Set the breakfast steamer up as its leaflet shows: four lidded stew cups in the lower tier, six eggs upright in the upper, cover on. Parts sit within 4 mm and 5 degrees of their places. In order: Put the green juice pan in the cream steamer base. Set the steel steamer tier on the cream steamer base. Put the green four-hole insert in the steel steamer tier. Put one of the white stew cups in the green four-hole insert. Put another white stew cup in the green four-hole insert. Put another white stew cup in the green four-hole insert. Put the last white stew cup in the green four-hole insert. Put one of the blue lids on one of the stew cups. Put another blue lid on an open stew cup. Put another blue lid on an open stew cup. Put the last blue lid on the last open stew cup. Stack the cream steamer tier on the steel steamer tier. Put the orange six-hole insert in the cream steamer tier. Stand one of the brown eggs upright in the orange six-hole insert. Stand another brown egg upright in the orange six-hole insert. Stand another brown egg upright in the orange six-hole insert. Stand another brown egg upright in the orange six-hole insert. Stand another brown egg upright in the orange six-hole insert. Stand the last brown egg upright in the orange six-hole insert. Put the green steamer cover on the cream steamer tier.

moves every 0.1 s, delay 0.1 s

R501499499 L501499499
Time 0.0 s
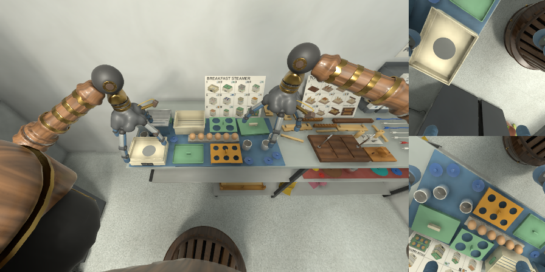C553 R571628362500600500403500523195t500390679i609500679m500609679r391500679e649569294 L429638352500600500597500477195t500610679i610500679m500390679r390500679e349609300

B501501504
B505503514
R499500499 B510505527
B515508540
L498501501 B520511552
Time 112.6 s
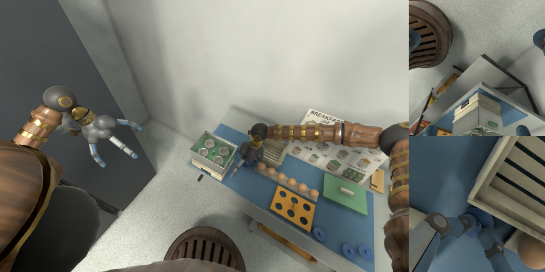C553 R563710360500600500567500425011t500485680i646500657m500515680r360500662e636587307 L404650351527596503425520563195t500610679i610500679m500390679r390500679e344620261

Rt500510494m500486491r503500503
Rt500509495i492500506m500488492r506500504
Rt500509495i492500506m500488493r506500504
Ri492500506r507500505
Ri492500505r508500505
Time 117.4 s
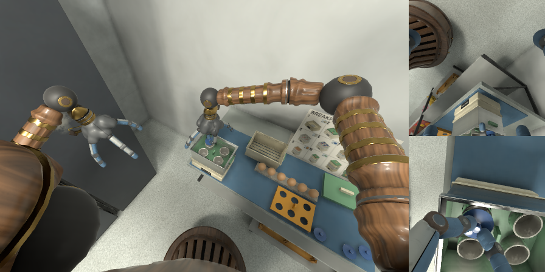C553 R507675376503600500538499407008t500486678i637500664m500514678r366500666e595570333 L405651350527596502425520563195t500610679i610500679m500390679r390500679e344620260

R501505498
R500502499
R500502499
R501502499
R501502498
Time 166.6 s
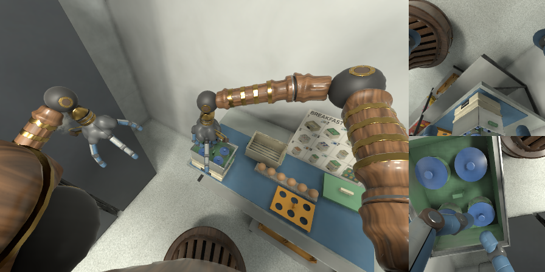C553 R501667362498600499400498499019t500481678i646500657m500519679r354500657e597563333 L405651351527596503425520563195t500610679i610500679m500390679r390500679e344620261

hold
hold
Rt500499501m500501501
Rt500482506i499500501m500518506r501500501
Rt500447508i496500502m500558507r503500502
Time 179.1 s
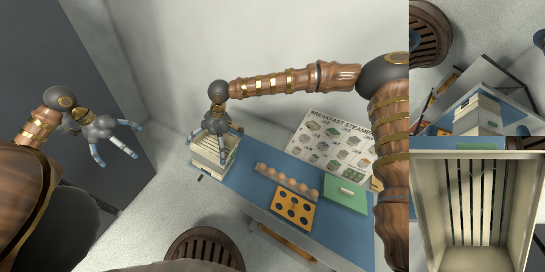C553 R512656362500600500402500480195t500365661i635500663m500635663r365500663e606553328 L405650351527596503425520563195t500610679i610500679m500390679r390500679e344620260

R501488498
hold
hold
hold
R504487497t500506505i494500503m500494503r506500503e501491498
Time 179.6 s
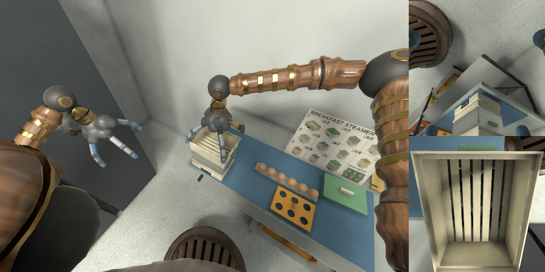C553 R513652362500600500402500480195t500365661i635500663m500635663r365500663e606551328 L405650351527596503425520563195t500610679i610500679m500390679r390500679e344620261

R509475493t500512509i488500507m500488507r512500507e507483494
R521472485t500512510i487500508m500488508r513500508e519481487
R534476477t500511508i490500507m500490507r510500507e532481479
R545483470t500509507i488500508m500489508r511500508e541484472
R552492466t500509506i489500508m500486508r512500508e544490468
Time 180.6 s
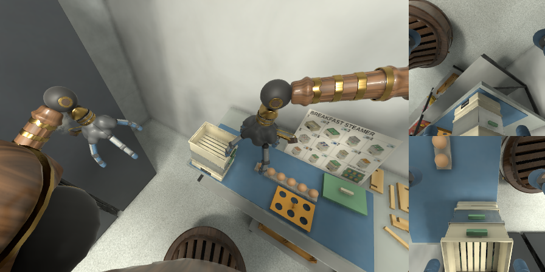C553 R551641336500600500402500480188t500394679i601500679m500601679r399500679e640537299 L404651351527596503425520563195t500610679i610500679m500390679r390500679e344620260

R553510465t500505500i488500500m500488500r512500500e536500448
R552513465t500510500i488500500m500488500r512500500e532501447
R551516466t500511500i488500500m500488500r512500500e528502446
R550520467t500511500i488500500m500488500r512500500e525505445
R549524467t500510500i488500500m500488500r512500500e521508446
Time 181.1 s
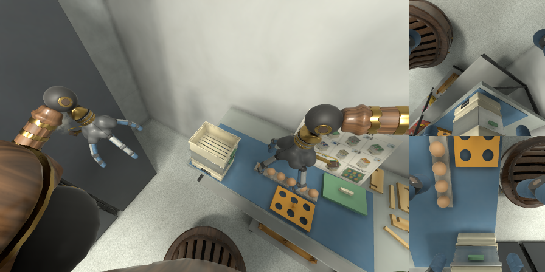C553 R579648318500600500402500480156t500407679i583500679m500582679r417500679e659537269 L404651351527596503425520563195t500610679i610500679m500390679r390500679e344620261

R546529469t500510500i488500500m500488500r512500500e518511450
R543534471t500510500i488500500m500488500r512500500e514515456
R538540474t500510500i488500500m500488500r512500500e512520463
R533546478t500510500i488500500m500488500r512500500e510527471
R526549483t500510500i488500500m500488500r512500500e508533481
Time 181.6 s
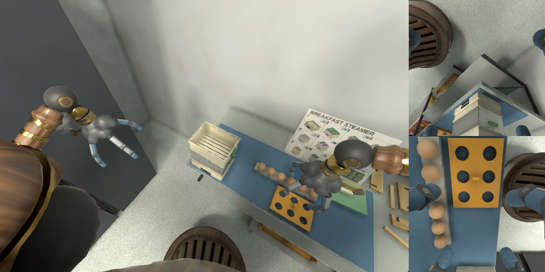C553 R603668302499600500402499480122t500423679i565500679m500564679r435500679e669545242 L404651351527596503425520563195t500610679i610500679m500390679r390500679e344620261

R519550487t500512500i488500500m500488500r512500500e506536489
R512545491t500512500i488500500m500488500r512500500e504533496
R506537495t500512500i488500500m500488500r512500500e502529501
R502528497t500512500i488500500m500488500r512500500e501524503
R500520498t500512500i488500500m500488500r512500500e500518503
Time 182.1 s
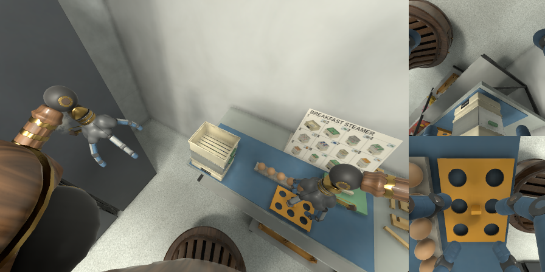C553 R610692297499600499402499480085t500441679i547500679m500546679r453500679e671562236 L404650351527596503425520563195t500610679i610500679m500390679r390500679e344620262

R500510499t500512500i488500500m500488500r512500500e500509503
Rt500512500i488500500m500489500r512500500
R500499499t500512500i494500500m500494500r506500500
Rt500512500i495500500m500496500r505500500
Rt500509500i499500500r501500500
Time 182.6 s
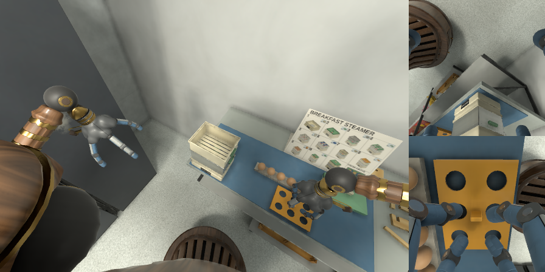C553 R610696297500600500402500480051t500461679i532500679m500532679r468500679e671567236 L404650351527596503425520563195t500610679i610500679m500390679r390500679e344620261

Rt500505497i488500495m500488495r512500495
R499500500t500502500i499500500m500499500r501500500
Rt500503499i496500498m500496498r504500498
Rt500511496i488500494m500488494r512500494
Rt500500501i503500501m500503501r497500501
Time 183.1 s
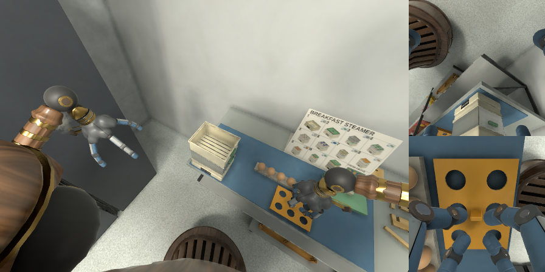C553 R610696297500600500402500480037t500469678i526500677m500526677r474500677e671567237 L404650351527596503425520563195t500610679i610500679m500390679r390500679e344620261

Rt500499501i501500501m500501501r499500501
Rt500496503i510500504m500510504r490500504
hold
hold
Ri502500501
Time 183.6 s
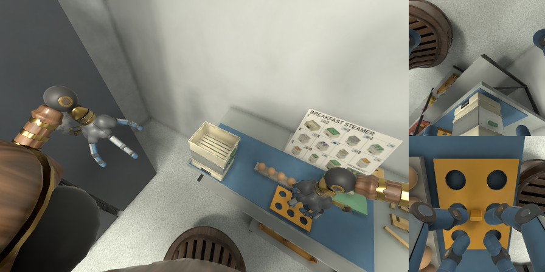C553 R610696297500600500402500480039t500470679i529500678m500529678r471500678e671567237 L404650351527596503425520563195t500610679i610500679m500390679r390500679e344620261

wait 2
R500507499
R501515499
R501518499
R500516499501500500500
R500512499
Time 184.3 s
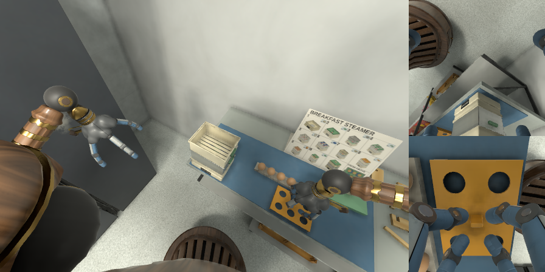C553 R611701297500600499402500480040t500470679i530500679m500529678r471500678e671572237 L404650351527596503425520563195t500610679i610500679m500390679r390500679e344620261

R500508499
hold
hold
hold
Rt500506500i494500500m500496501r504500501
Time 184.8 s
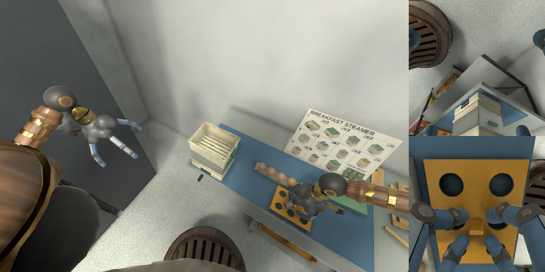C553 R610705297500600500402500480040t500470679i530500679m500529678r471500678e671575237 L404650351527596503425520563195t500610679i610500679m500390679r390500679e344620261

Rt500511500i489500500m500490501r510500501
Rt500512500i488500500m500488500r512500500
Rt500511500i488500500m500487500r513500500
Rt500504498i493500497m500493497r507500497
Rt500508495i487500492m500487492r513500492
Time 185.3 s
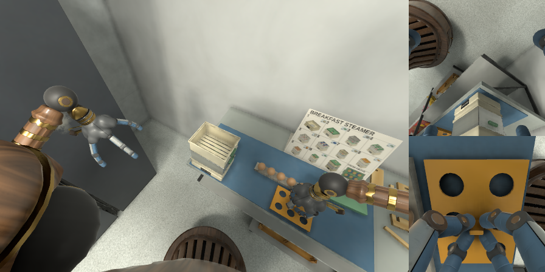C553 R610705297500600500402500480015t500483679i517500680m500518680r482500680e671575237 L404650351527596503425520563195t500610679i610500679m500390679r390500679e344620261

R500500499t500513492i482500488m500481487r519500487
Rt500511494i485500492m500485491r516500491
Rt500508496i491502496m502490495r511497495
hold
Ri491503495r511496494
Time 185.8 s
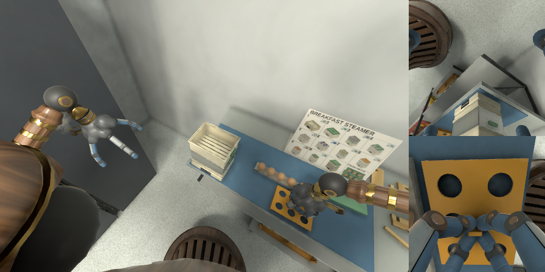C553 R610705297500600500402500480010t500485678i514498677m498515677r485502677e671575237 L404650351527596503425520563195t500610679i610500679m500390679r390500679e344620261

Rr511495494
hold
R500494499
R500484499
R499471500i491504495m503490494r511494494
R497460501
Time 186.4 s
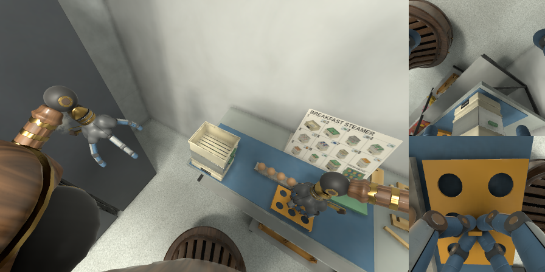C553 R610702297500600500402500480010t500485678i514499677m498515677r485502678e671573237 L404650351527596503425520563195t500610679i610500679m500390679r390500679e344620261

R493451503t500510494i489504494m504488493r513493492
R488444506499500501500t500511493i487504492m504486492r515493491
R483442511t500513492i485505491m504484491r517493490
R477444514e493461519
R471448518500501501500r516492490e490466527
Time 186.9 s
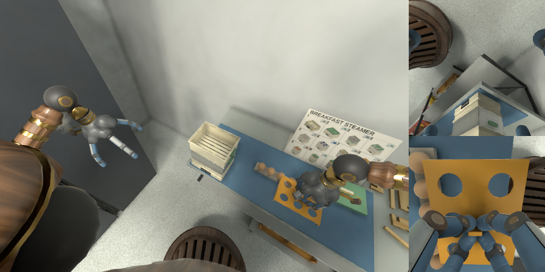C553 R605675301500600500402500480010t500485677i514499677m499514677r485501677e670552238 L404650351527596503425520563195t500610679i610500679m500390679r390500679e344620262

R466453521
R461458524
R457463527499500502500e484485547
R454468529i486506492m505485491r516491490e481488552
R452473530e477491555
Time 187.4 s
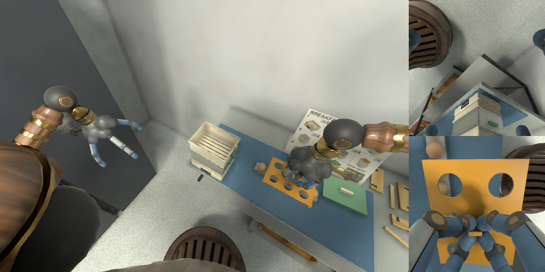C553 R586651313499600500402499481010t500485677i514499677m499514677r485501677e664538257 L404651351527596503425520563195t500610679i610500679m500390679r390500679e344620261

R450477531e474495556
R449480532500501501500r516490490e472499555
R449484531500501502500e468500553
R449488531e465501551
R449490532e463504549
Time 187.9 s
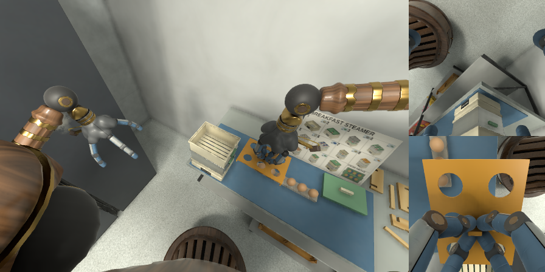C553 R559639331498600499402497482010t500485678i514499677m499514677r485501677e649535287 L404651351527596502425520563195t500610679i610500679m500390679r390500679e344620261

R449491532i486507492m506485491r516489490e461505546
R449493532e459506543
R449496532501500501500e457508540
R452498530e458509535
R457499526501501501500e462509529
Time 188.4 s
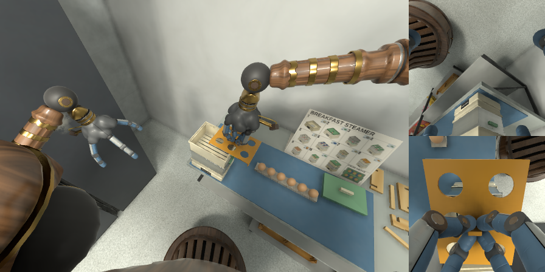C553 R531635349497600499402497482010t500485678i514499677m499514677r485501677e626537312 L404651351527596502425520563195t500610679i610500679m500390679r390500679e344620261

R465504522e468510523
R474510517501500501500e474512518
R483514511e482513513
R492516505e490512508
R498512501
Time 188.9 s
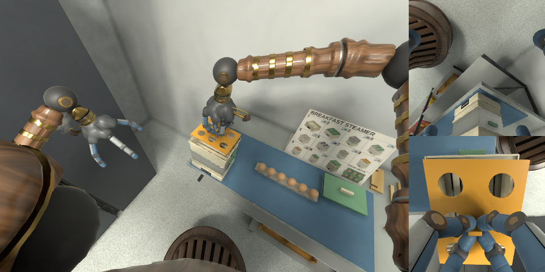C553 R513639361496600498402496482010t500485678i514499677m499514677r485501677e610542325 L405651351527596502425520563195t500610679i610500679m500390679r390500679e345620260

Rt499513492i487508492m507485491
R501500498
hold
hold
hold
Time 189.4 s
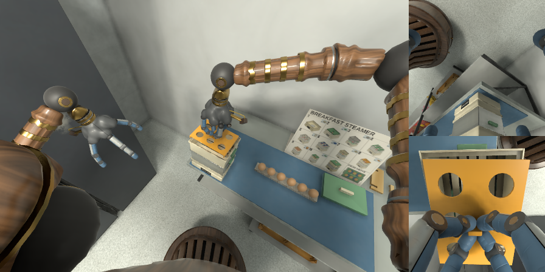C553 R512642362496600499402496482010t500485677i514499677m499514677r485501677e609544326 L405651351527596503425520563195t500610679i610500679m500390679r390500679e344620260

hold
R502499498
hold
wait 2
R501499498500499500500
R501500498501498501500
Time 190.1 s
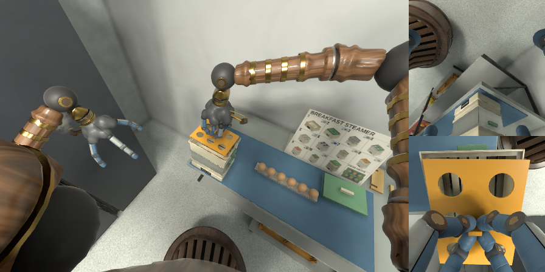C553 R512642362496600499402496482010t500485677i514499677m499514677r485501677e609544325 L405651351527596503425520563195t500610679i610500679m500390679r390500679e344620260

R501504499t499514491i487509492m508485491
R501508499
R501508498
R501506498
R503503497
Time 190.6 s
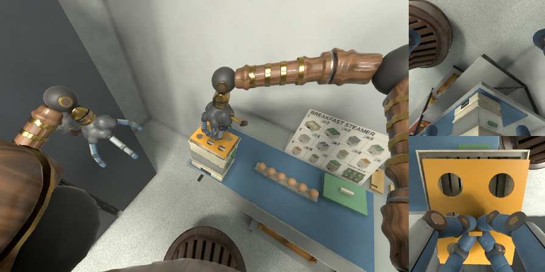C553 R512645362495600500402495481010t500485677i514499677m499514677r485501677e609547325 L405651351527596503425520563195t500610679i610500679m500390679r390500679e344620260

R504501496
R503501497499500499500
R501501499499500498500
R499501500499500497500
R499501500498500497500
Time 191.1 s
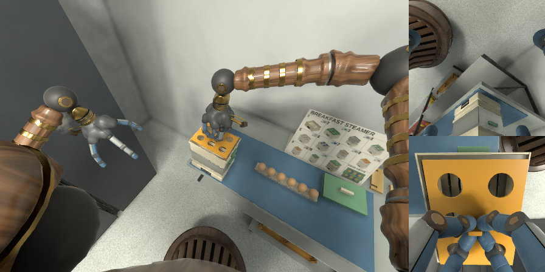C553 R513647361497600499402497481010t500485677i514499677m499514677r485501677e609547326 L405651351527596503425520563195t500610679i610500679m500390679r390500679e344620261

R500500502e493498503
R502500503
R502500501502500499500t499514491i487510492m509485491
R500501498504500498500t499514491
R499501497504500498500t499514491
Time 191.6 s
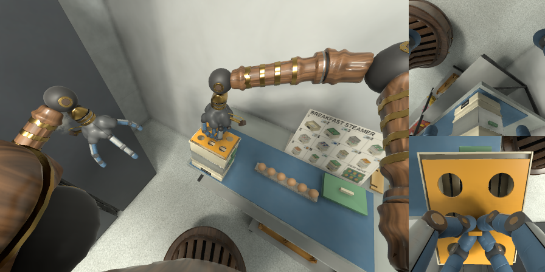C553 R513648362500600498402500481010t500485677i514499677m499515677r485501677e606546327 L405651351527596503425520563195t500610679i610500679m500390679r390500679e344620260

R499501497503500498500t499514491
R499501497t499514492
R500501497t499514492
Rt499514491
Rt499514491
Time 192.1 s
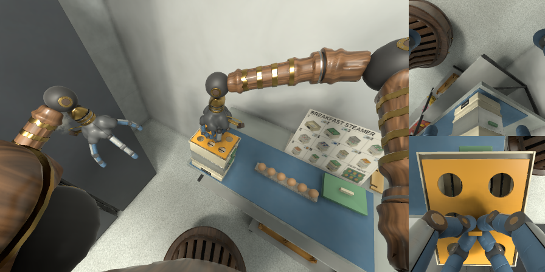C553 R512649362502600502402503481010t500485677i514499677m499515677r485501677e604545328 L405651351527596502425520563195t500610679i610500679m500390679r390500679e344620260

hold
hold
R501504498500500501500
R501510498
R501515499t499514491
R501518499500500501500t499514491m510485491e498512503
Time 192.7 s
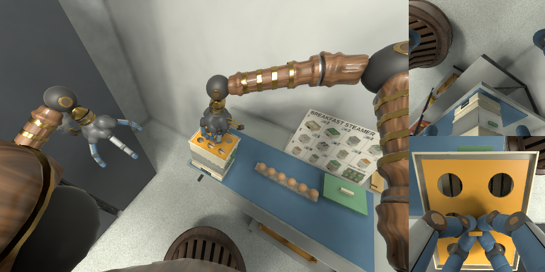C553 R512653362502600502402502481010t500485677i514499677m499515677r485501677e604548328 L405651351527596503425520563195t500610679i610500679m500390679r390500679e344620261

R501520499t499514491e498513503
R501519499t499514491e498514503
R502517499t499514491e497513503
R501513498t499514491e498509502
R500509498t499514491e497507502
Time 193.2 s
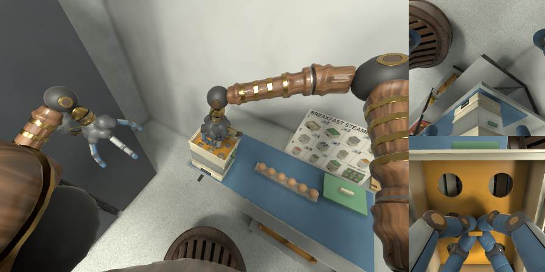C553 R512663362501600501402501481010t500485677i514499677m499515677r485501677e604554329 L405651351527596503425520563195t500610679i610500679m500390679r390500679e344620260

R500506498t499514491e496504502
R501503499t499514491
Rt499514491
Rt499514491
Rt499514491
Rt499511494i490507495m507488494r512496493
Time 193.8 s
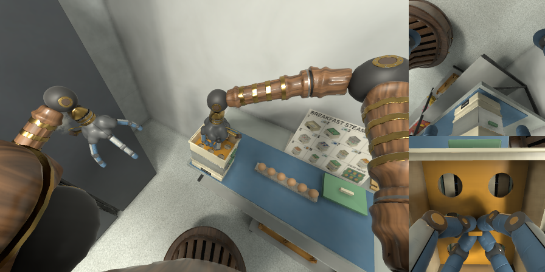C553 R512665362501600502402501481010t500485677i514499677m499515677r485501677e604555330 L405651351527596503425520563195t500610679i610500679m500390679r390500679e344620260

Rt500504498i497503498m503496498r504497498
Rt500499500i501500500m500501500r499500500
Rt500499500i501500500r499499500
Rt500498500i502500500m501502500r498499500
Rt500498500i502501500m501502500r498499500
Rt500494500i507501500m501507500r494499500
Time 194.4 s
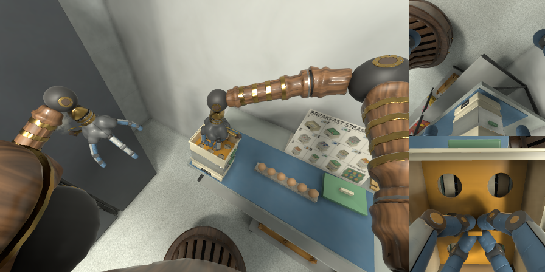C553 R512665362501600502402501481014t500483678i516499678m499517678r483502678e604555330 L405651351527596503425520563195t500610679i610500679m500390679r390500679e344620261

Rt500491500i508501501m501507500r491498500
Rt500493501m501507501r493498501
Rt500497501i504500501r496499501
hold
hold
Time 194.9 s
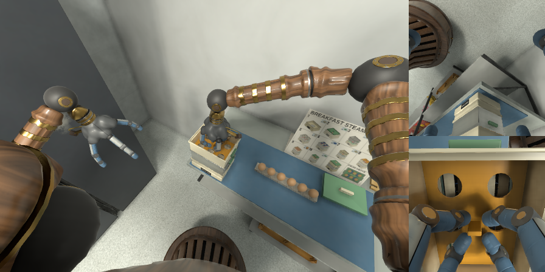C553 R512665362501600502402501481031t500474679i525500679m500525679r475500678e604555330 L405651351527596503425520563195t500610679i610500679m500390679r390500679e344620260

R501498498i501500500
R501495498
R501491499
R501488499
R500486498
R500491498
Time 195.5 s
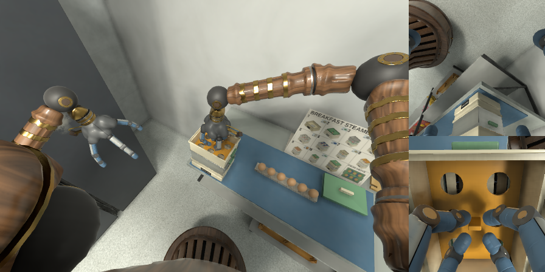C553 R512661362501600502402501481031t500474679i525500679m500525679r475500678e604554329 L405651351527596503425520563195t500610679i610500679m500390679r390500679e344620260

R501496499
hold
hold
R502488498t500497500i503500500m500503500r497500500
R505475497500501500500t500491500i509500500m500509500r491500500e504485496
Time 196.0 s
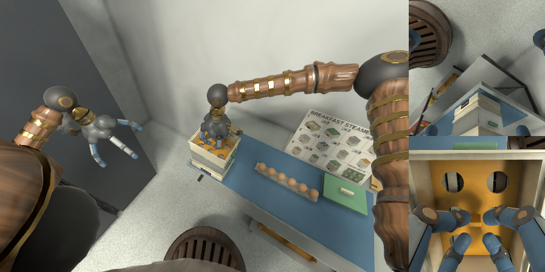C553 R512659362501600502402501481031t500474679i526500679m500525679r475500678e605552329 L405651351527596502425520563195t500610679i610500679m500390679r390500679e344620260

R514465495501503500500t500486500i514500500m500514500r486500500e513476490
R524462493502504500500t500484500i517500500m500517500r483500500e522474484
R540469490502504500500t500483500i518500500m500518500r482500500e533477477
R553480488501505500500t500483500i519500500m500519500r481500500e543482470
R559493486501506500500t500483500i519500500m500519500r481500500e544488467
